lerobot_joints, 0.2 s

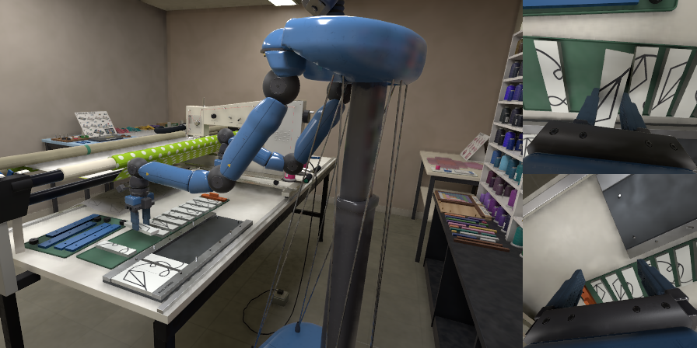R joints -31 23 93 0 -115 31, 491 27 997, 0 0 -100, 0 100 0, 94. L joints 25 25 73 0 -98 162, 540 427 910, 0 0 -100, 12 -99 0, 38. Torso joints 777. Base. Camera -491 1052 1422, 58 -77 -25, -79 -61 5
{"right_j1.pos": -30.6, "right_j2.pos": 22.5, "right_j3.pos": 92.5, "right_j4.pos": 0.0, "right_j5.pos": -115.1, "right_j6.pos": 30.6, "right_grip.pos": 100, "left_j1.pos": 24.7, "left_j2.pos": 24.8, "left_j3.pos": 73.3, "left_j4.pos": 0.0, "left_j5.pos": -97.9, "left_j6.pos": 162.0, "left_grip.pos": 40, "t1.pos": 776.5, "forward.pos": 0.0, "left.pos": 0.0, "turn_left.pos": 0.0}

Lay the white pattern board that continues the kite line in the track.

{"right_j1.pos": -30.6, "right_j2.pos": 22.6, "right_j3.pos": 92.5, "right_j4.pos": 0.0, "right_j5.pos": -115.1, "right_j6.pos": 30.6, "right_grip.pos": 100, "left_j1.pos": 26.1, "left_j2.pos": 21.0, "left_j3.pos": 81.3, "left_j4.pos": 0.1, "left_j5.pos": -102.3, "left_j6.pos": 140.4, "left_grip.pos": 32, "t1.pos": 776.5, "forward.pos": -0.1, "left.pos": -0.1, "turn_left.pos": 0.0}
